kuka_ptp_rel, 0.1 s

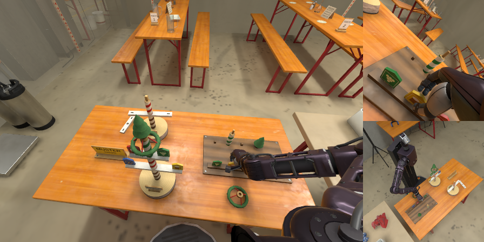R joints 57 74 -113 120 1 -56 111, 354 -314 68, -1 0 -100, 94 -33 -1, 22, tips 12 22 105, 20 56 105, 5 57 105, -8 34 56, -18 33 51. Torso joints 685. Base. Head -13 50. Camera 125 -21 702, 63 -15 -76, -23 -97 0

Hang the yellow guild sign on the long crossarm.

PTP_REL {A1 -0.12, A2 -0.21, A3 0.03, A4 -0.32, A5 -0.06, A6 0.12, A7 0.13}
GRIP(22.1)
